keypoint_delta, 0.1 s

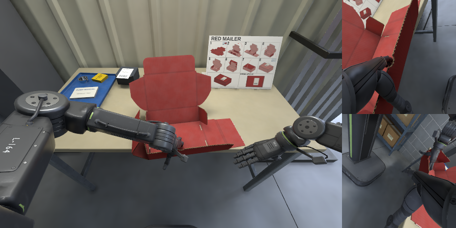R 327 512 226, 11 99 1, -99 11 -10, 81, tips 12 -31 89, 22 119 84, 4 126 89, -15 122 82, -26 104 71. L 7 539 263, -14 96 -23, -47 -27 -84, 81, tips 13 31 89, 18 -110 90, 3 -110 89, -10 -111 87, -26 -104 72. Base. Head 0 47. Camera 1337, 0 73 68, 100 0 0

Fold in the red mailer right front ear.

R500500501499500501499500501t501500500i500500500m500500500r500500500l500501499 L492506505472496516503500493t500501500i500500500m500500502l499498497 B500500500 E499500
